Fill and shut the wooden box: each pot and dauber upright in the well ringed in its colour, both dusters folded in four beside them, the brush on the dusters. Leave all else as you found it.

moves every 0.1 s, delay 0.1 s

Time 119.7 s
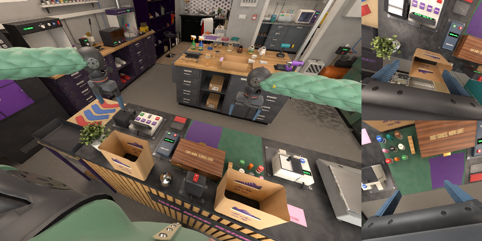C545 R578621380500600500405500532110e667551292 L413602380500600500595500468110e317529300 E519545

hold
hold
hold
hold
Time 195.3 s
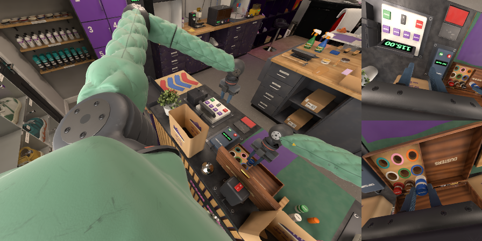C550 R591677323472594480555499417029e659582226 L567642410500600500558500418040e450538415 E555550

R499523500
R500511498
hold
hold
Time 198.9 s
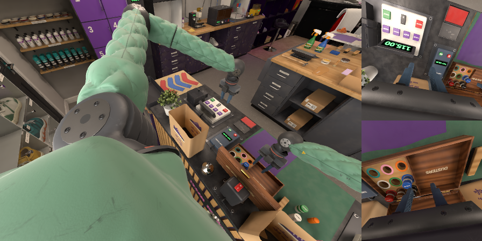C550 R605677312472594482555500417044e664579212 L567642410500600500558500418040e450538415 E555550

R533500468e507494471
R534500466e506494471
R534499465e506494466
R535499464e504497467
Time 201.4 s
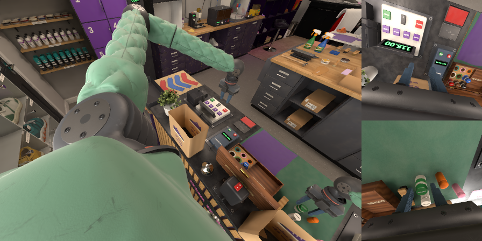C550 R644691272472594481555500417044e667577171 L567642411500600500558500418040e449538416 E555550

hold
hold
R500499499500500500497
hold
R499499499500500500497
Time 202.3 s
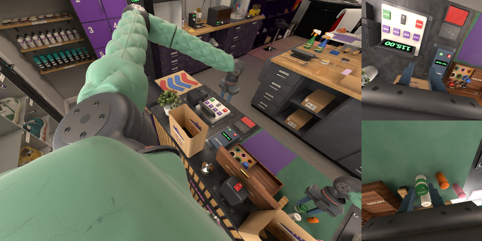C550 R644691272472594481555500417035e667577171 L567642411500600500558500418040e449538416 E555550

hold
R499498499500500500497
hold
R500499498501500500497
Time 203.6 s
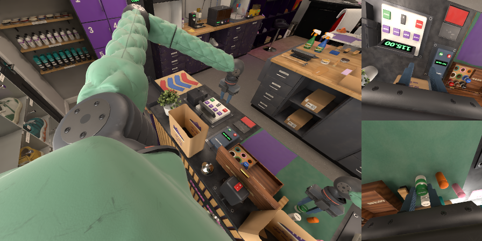C550 R644688272471594481555500417029e667576170 L567642411500600500558500418040e449538416 E555550

R498464500
R496461502
R487464513e503488514
R475472525e504491529
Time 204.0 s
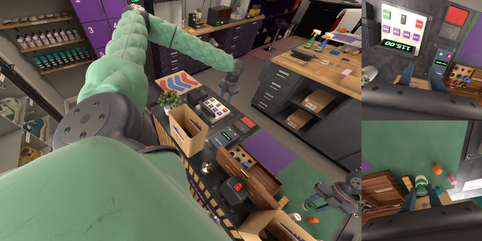C550 R641673275472594481555500416029e668569169 L567642411500600500558500418040e449539416 E555550

R470481532
R470490533
R471494534
R470495534
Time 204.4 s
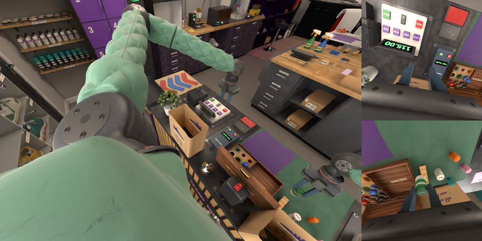C550 R629667289472594481555500417029e669569184 L567642411500600500558500418040e449538416 E555550

R468496534e497506545
R469497533e495506546
R467498534e493510546
R467499533e492509544
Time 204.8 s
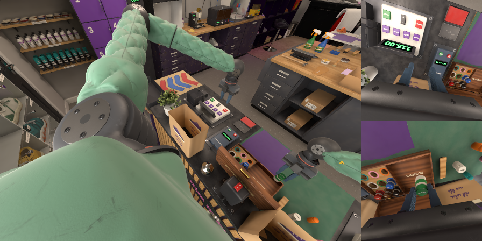C550 R614666305471594481555500417029e667571202 L567642411500600500558500418040e449538416 E555550

R466500531
R464500531
R464501530
R465502530
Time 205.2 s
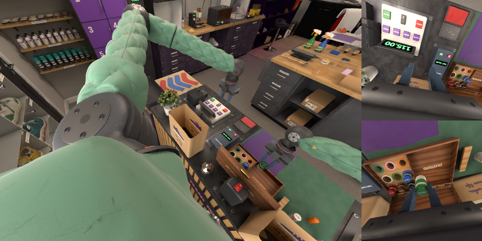C550 R599667319471594481555500417029e663574219 L567642411500600500558500418040e449538415 E555550

R466505529
R468510529
R476520522
R484530515
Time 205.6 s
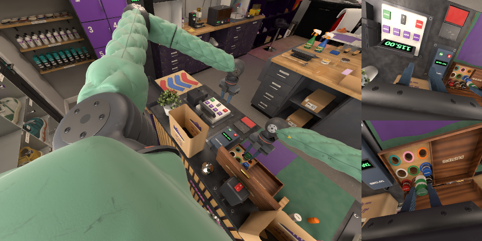C550 R586673332471594481555500417029e656580234 L567642410500600500558500418040e450538415 E555550

R493529506
R497523500
R500512498
hold
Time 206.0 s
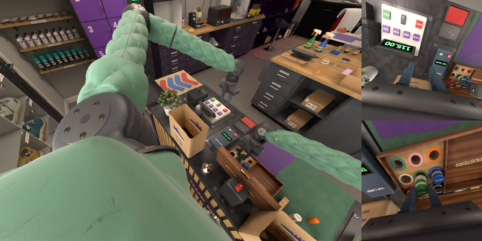C550 R584683333471594481555500417029e653587237 L567642410500600500558500418040e450538415 E555550

hold
R500498499
hold
hold
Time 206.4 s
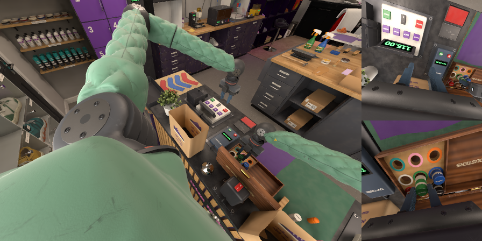C550 R584683334471594481555500417029e653587237 L567642410500600500558500418040e450538415 E555550

hold
hold
R501500498
R501503499
R500504499
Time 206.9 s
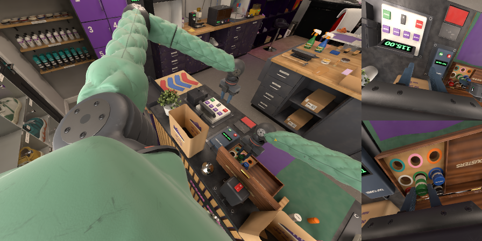C550 R585684334471594481555500417029e653587237 L567642410500600500558500418040e450538415 E555550

R500504499
R500504499e496503506
R500504498
R500503498
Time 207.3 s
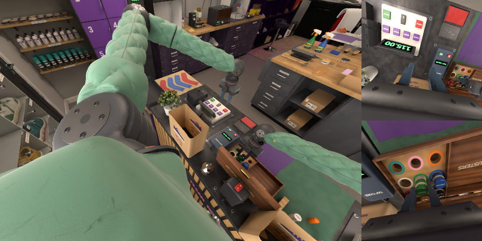C550 R585687334471594481555500417029e652588238 L567642410500600500558500418040e450538415 E555550

R499503498
R499503498
R500503498
R500501499
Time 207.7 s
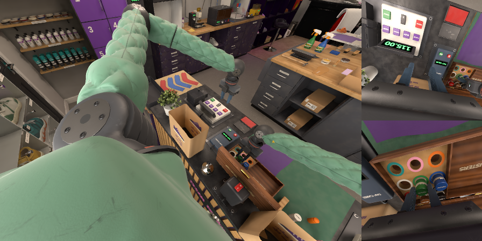C550 R585689333471594481555500417029e652589238 L567642410500600500558500418040e450538415 E555550

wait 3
R499499498500500500507
hold
hold
R500498499
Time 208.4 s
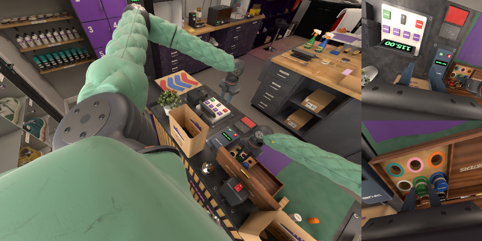C550 R585689333471594481555500417036e652589238 L567642410500600500558500418040e450538415 E555550

hold
hold
hold
R500487498
R502476496501500500508
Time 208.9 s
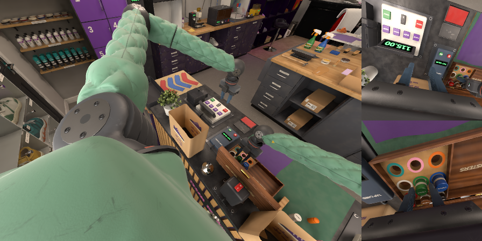C550 R585687333471594481555500417036e652588238 L567642410500600500558500418040e450538415 E555550

R512473484
R522475471
R526484463
R526494462
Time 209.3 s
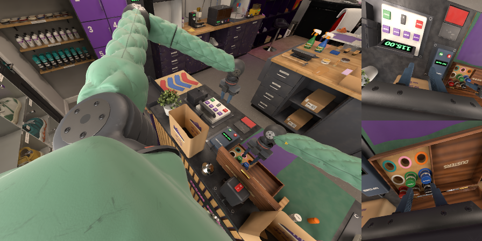C550 R593677323471594482555501417044e660581225 L568642410500600500558500418040e450538415 E555550

R525499462
R525499461e510494468
R526499459
R525499460
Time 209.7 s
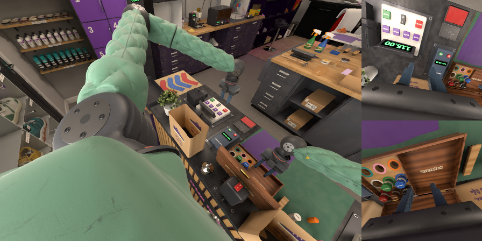C550 R604678307471594482555501416044e665578208 L567642411500600500558500418040e449538416 E555550

R526499458
R527499457
R526499458
R525500458e503493465
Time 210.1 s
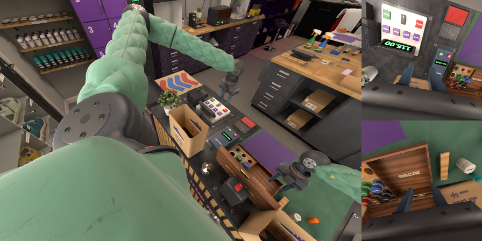C550 R616678289471594482555501417044e668575188 L567642411500600500558500418040e449538416 E555550

R524500458
R524500460
R522505460
R520510462
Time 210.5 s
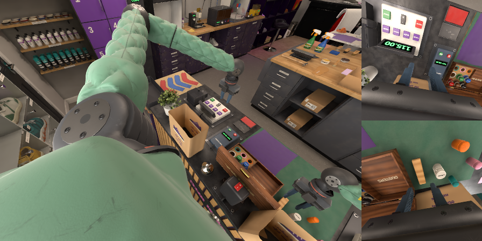C550 R626679272471594482555501417044e668572170 L567642411500600500558500418040e449538416 E555550

R515512470e498500482
R510511479e498503492
R505505491
R501502496
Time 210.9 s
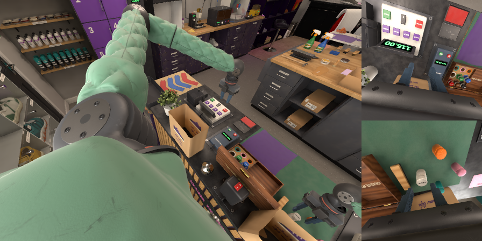C550 R631683264471594482555501417044e667573163 L567642412500600500558500418040e449539417 E555550

hold
hold
hold
hold
R500503499
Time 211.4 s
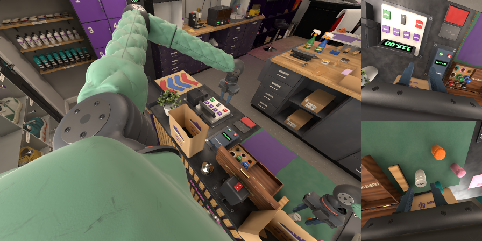C550 R631684263471594482555501417044e667573162 L567642411500600500558500418040e449538416 E555550

R500507499
R499511499499500499500
R499513499
R499511499
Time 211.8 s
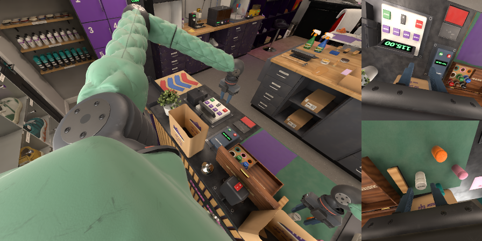C550 R631688264472594481555499417044e666575165 L567642412500600500558500418040e449538416 E555550

R500507498
R500502498
hold
hold
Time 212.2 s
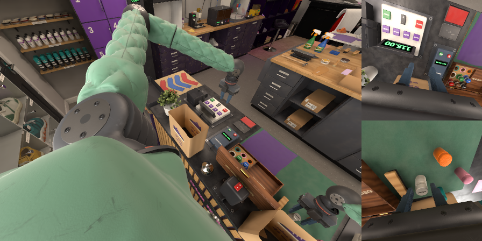C550 R631690263472594481555499417044e666576165 L567642411500600500558500418040e449538416 E555550

R500499499500500500497
hold
hold
R499499499500500500497
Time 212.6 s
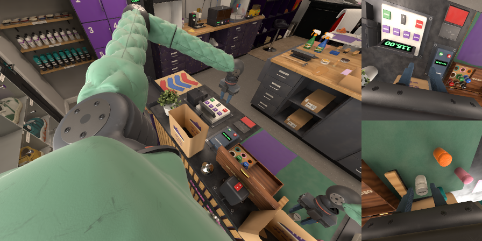C550 R631690264472594481555499417041e666576165 L567642411500600500558500418040e449538416 E555550

R499499498500500500497
R499499498500500500497
R500499498501500500497
R500499499501500500497
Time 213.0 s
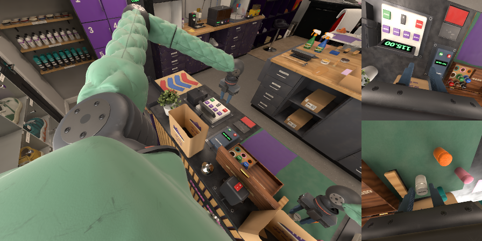C550 R631691263472594481555500417035e666576165 L567642411500600500558500418040e449538416 E555550

R500499499500500500497
R500499499500500500497
R499499499500500500497
R499499498500500500497
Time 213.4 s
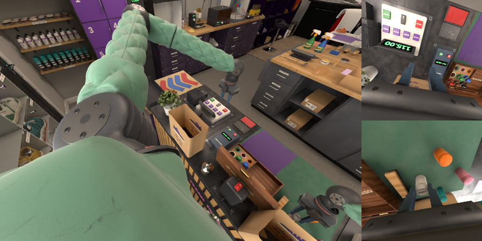C550 R631691264472594481555500417030e666576165 L567642411500600500558500418040e449538416 E555550

R500499498500500500497
hold
R500499499500500500497
R499499499500500500497
R499499499500500500497
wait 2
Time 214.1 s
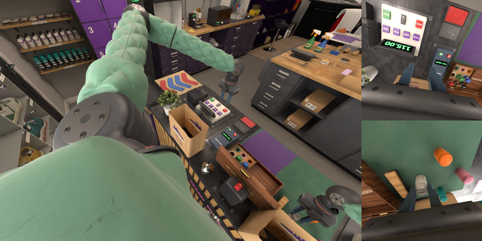C550 R631691264472594481555499417029e666577165 L567642411500600500558500418040e449538416 E555550

R500485498
R500471498e503485498
R499463499501500500500
R496460503
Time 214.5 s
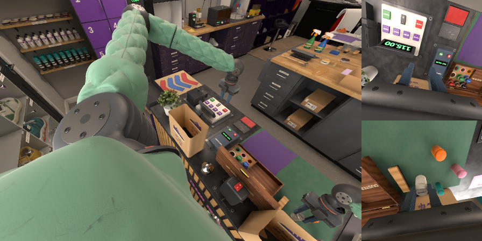C550 R631680264472594481555500417029e667570162 L567642411500600500558500418040e449538416 E555550

R488464516
R481472529
R477482535e504500542
R478490537e503502545
